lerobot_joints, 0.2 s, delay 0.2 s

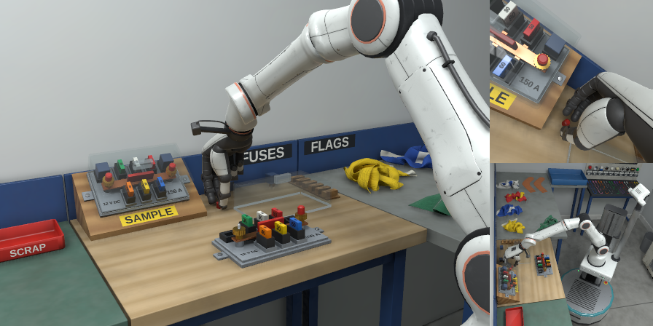R joints 52 31 86 -18 31 7, 520 -575 25, 0 0 -100, 51 -86 0, 20, tips 21 46 177, 34 88 179, 9 87 178, -14 57 94, -30 55 84. Torso joints 402. Base. Camera 310 536 415, 12 -96 -26, -99 -12 -2
{"j1.pos": 51.6, "j2.pos": 30.9, "j3.pos": 85.7, "j4.pos": -17.8, "j5.pos": 31.3, "j6.pos": 6.8, "grip.pos": 15, "thumb_x.pos": 21.0, "thumb_y.pos": 46.3, "thumb_z.pos": 176.9, "index_x.pos": 33.8, "index_y.pos": 88.4, "index_z.pos": 178.7, "middle_x.pos": 8.5, "middle_y.pos": 86.7, "middle_z.pos": 178.1, "ring_x.pos": -13.9, "ring_y.pos": 57.1, "ring_z.pos": 93.9, "little_x.pos": -30.1, "little_y.pos": 55.3, "little_z.pos": 84.2, "t1.pos": 402.1, "forward.pos": 0.0, "left.pos": 0.0, "turn_left.pos": 0.0}

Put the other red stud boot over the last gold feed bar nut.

{"j1.pos": 51.7, "j2.pos": 31.1, "j3.pos": 86.0, "j4.pos": -17.8, "j5.pos": 30.5, "j6.pos": 7.2, "grip.pos": 3, "thumb_x.pos": 21.2, "thumb_y.pos": 54.3, "thumb_z.pos": 177.0, "index_x.pos": 33.9, "index_y.pos": 77.2, "index_z.pos": 178.7, "middle_x.pos": 8.5, "middle_y.pos": 78.7, "middle_z.pos": 178.2, "ring_x.pos": -14.0, "ring_y.pos": 57.1, "ring_z.pos": 93.9, "little_x.pos": -30.5, "little_y.pos": 55.8, "little_z.pos": 84.1, "t1.pos": 402.2, "forward.pos": 0.0, "left.pos": 0.0, "turn_left.pos": 0.0}
